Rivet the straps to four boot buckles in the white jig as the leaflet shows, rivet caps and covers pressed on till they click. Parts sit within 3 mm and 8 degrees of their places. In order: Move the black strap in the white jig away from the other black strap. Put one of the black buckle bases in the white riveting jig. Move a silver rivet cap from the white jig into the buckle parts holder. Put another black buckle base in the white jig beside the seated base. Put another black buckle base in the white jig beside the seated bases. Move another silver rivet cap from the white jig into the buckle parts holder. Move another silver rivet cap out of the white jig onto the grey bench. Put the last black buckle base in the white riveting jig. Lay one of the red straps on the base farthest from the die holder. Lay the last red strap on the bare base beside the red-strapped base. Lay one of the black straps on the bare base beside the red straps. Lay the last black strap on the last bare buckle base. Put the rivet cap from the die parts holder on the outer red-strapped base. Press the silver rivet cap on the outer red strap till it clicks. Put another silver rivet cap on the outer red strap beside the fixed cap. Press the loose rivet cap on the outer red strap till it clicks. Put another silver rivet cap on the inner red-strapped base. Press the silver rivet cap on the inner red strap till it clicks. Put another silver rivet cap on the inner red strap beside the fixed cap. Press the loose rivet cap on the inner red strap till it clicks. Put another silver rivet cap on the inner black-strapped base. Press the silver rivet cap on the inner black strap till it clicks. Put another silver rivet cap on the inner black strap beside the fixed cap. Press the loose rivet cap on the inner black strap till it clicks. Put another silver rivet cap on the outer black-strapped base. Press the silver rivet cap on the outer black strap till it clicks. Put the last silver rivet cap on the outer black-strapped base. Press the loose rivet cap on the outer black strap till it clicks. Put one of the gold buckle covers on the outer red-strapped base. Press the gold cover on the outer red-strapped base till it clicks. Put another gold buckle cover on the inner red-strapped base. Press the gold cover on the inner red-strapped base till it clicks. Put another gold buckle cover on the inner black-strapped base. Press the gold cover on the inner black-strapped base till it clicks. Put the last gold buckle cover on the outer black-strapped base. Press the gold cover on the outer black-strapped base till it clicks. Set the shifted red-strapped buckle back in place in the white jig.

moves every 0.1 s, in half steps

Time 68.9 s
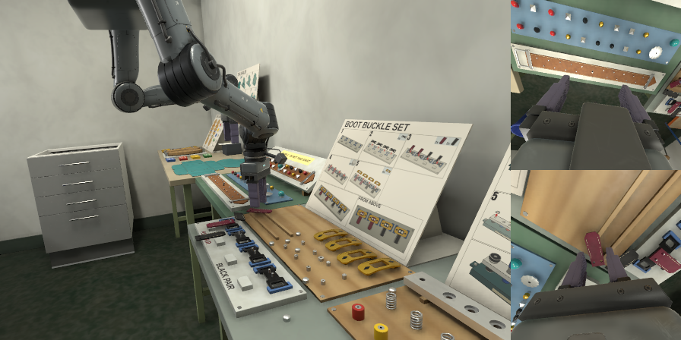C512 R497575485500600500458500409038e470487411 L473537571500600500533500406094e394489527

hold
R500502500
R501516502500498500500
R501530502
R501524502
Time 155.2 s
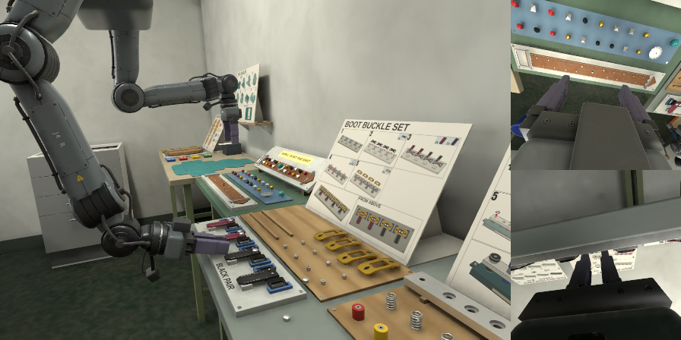C512 R479577421590530531467500595022e400475398 L473537571500600500533500406094e394490527

R500488500494492513500
R500496500490484525500
R500500500482474538500
R499500503475466549500
R499498503470462551500
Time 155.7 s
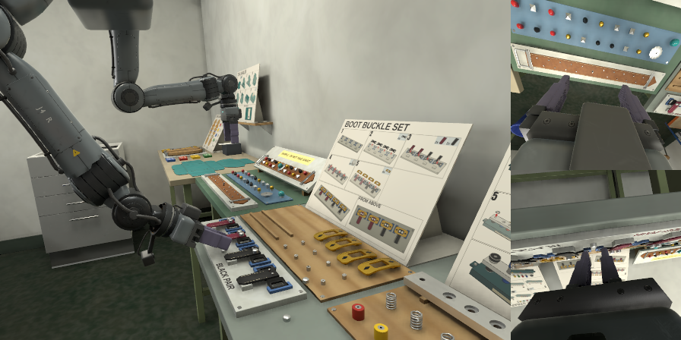C512 R479576422571558541450501586022e395466385 L473537571500600500533500406094e394490527

R497500503465462551500
R497502503462464548500
R496502501459464545500
R496502501456462543500
R498502501453462540500
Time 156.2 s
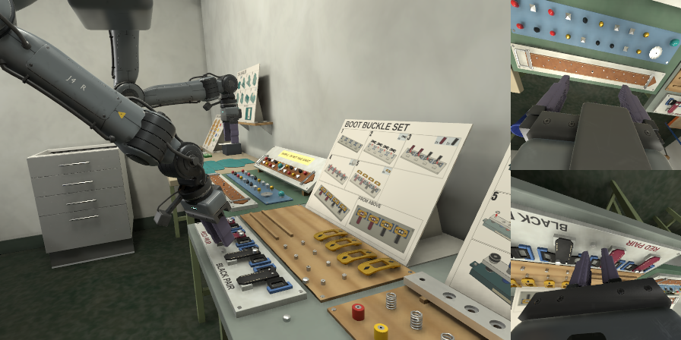C512 R478575422523593528422500563022e407466371 L473537571500600500533500406094e394490527

R500502500456468531500
R500502500462474524500
R497502499474482516500
R500500500484490508500
R497500499491496505500
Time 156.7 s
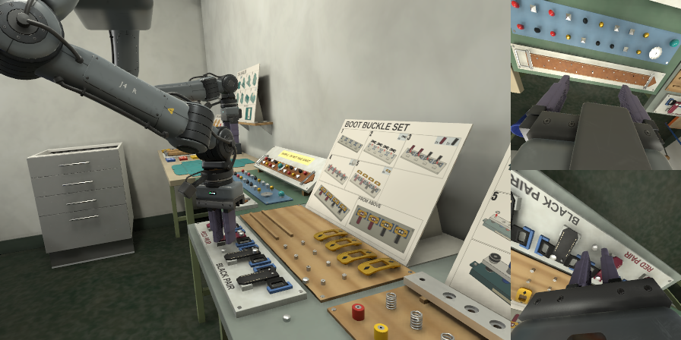C512 R478575422501600501410501544022e420473372 L473537571500600500533500406094e394490527

hold
hold
hold
R502518499
R502532499
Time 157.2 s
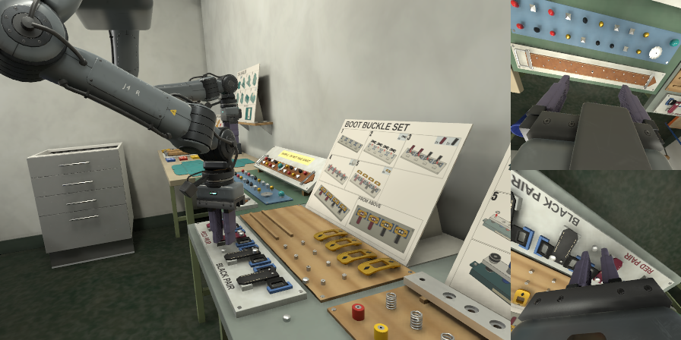C512 R478577422500600499410500544022e421474373 L473537571500600500533500406094e394490527

R500526500
R498512501
R500504500
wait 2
R500500500500500500478
hold
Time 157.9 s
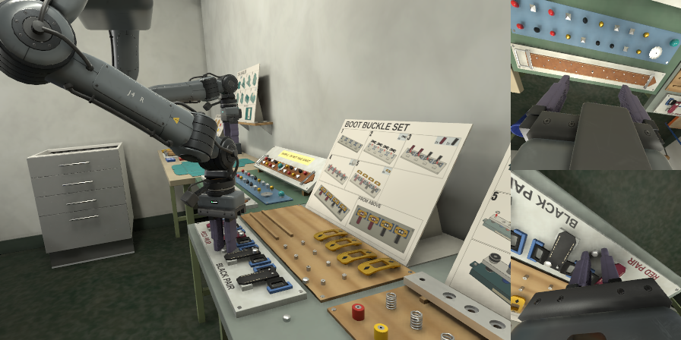C512 R478581422500600500410500544022e423475374 L473537571500600500533500406094e394490527

hold
hold
hold
hold
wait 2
R500494500
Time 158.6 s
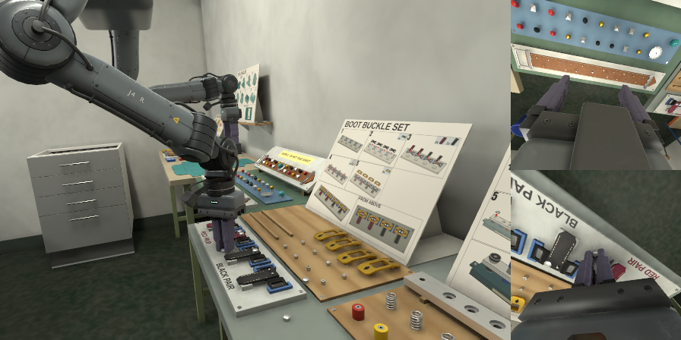C512 R478581422500600500410500544011e423475374 L473537571500600500533500406094e394490527

R502488499500496500500
R513480495500480500500
R526476490500462500500
R541480485500440500500
R549488482500426500500e562500478
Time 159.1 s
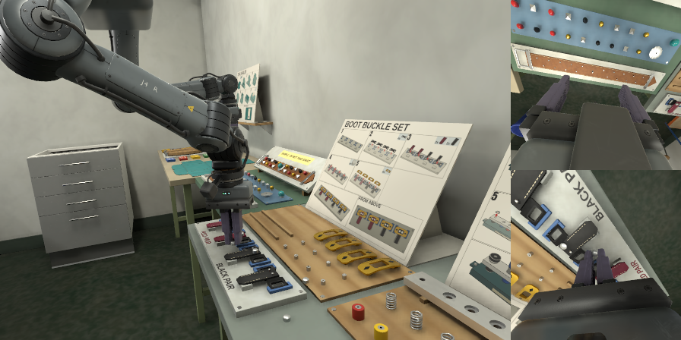C512 R485575420500600499400501509011e428474370 L473537571500600500533500406094e394490527

R549492482500428500500
R539494486501440502500
R526498490501460502500
R515502495500478500500
R506502498500490500500
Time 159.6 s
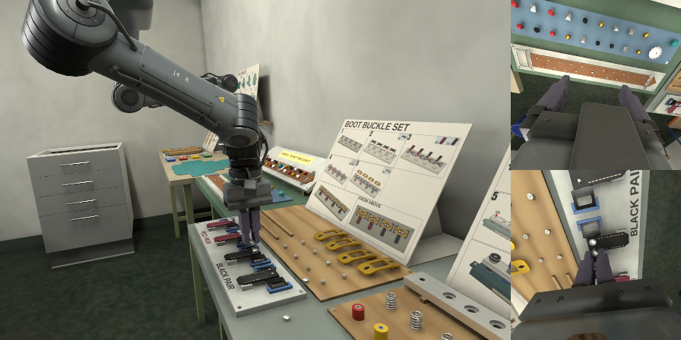C512 R493575417500600500405500468011e441473365 L473537571500600500533500406094e394490527

hold
hold
hold
R500504500
R500508500
R500508500
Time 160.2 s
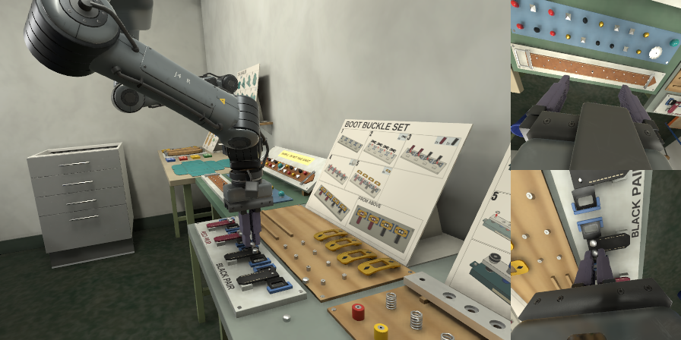C512 R493576417500600500405500468011e442474366 L473537571500600500533500406094e394490527

R500506500
R500508500
R500510500
hold
hold
hold
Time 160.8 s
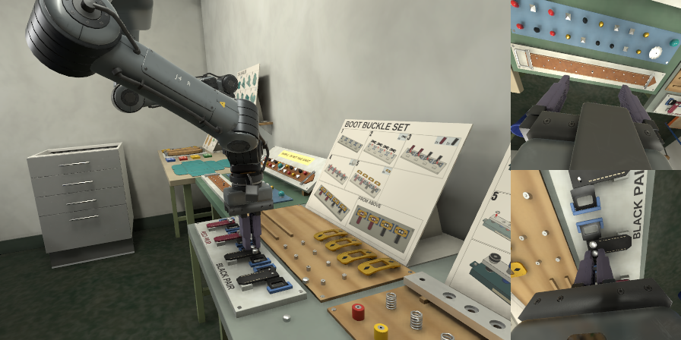C512 R493577417500600500405500468011e442474366 L473537571500600500533500406094e394490527

R500502500500498500510
R500502500500498500507
hold
hold
hold
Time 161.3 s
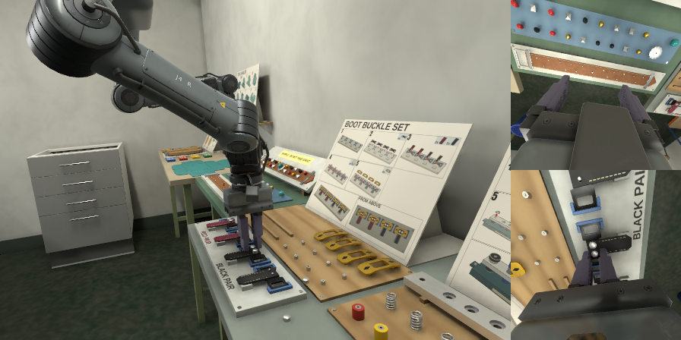C512 R493578417500600499406500467018e443474366 L473537571500600500533500406094e394490527

hold
R501494502
R500486500
R504486501
R515492505
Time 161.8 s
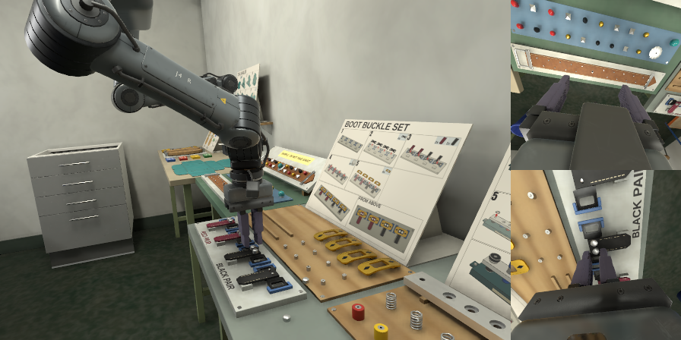C512 R494575417500600500406500467018e442474365 L473537571500600500533500406094e394490527

R518500508
R510506505
R500510500
R499510498
R499512498
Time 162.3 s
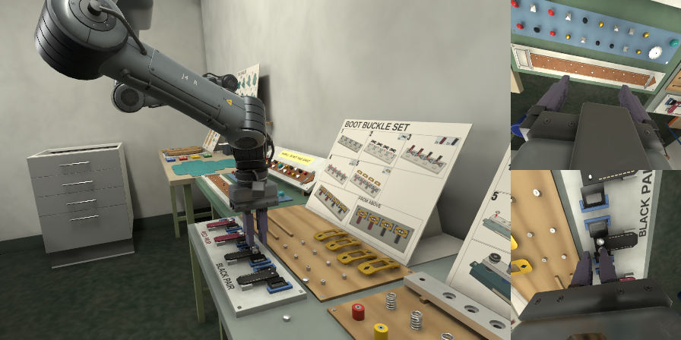C512 R496576418500600500406500467018e444475367 L473537571500600500533500406094e394489527

R497516499
R497518499
R497520499
hold
R497520499
hold
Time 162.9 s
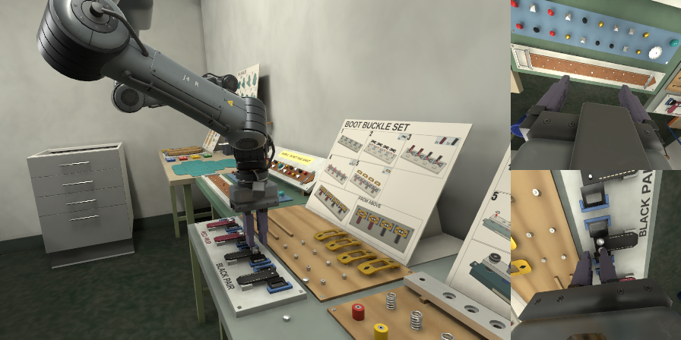C512 R496576418500600499406499467018e444475368 L473537571500600500533500406094e394489527

hold
R497508499
R501494496504504499503
R512486481504518499500
R529482462499536498500
R544486446499556498500
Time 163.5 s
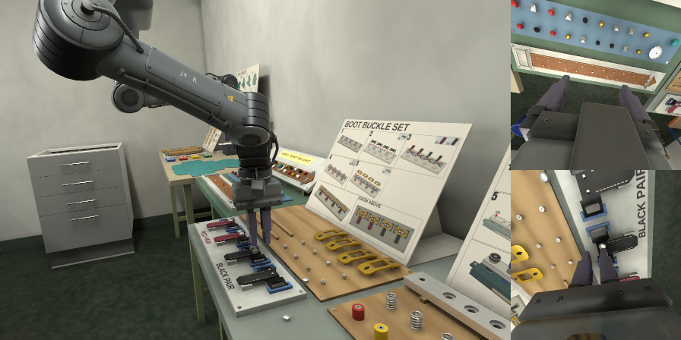C512 R499574414500600500402500481021e443475367 L473537571500600500533500406094e394490527

R556492431500572500500e488514526
R559500423500578500500e497520533
R558506426500578500500
R553510434500568500500
R544514446500556500500
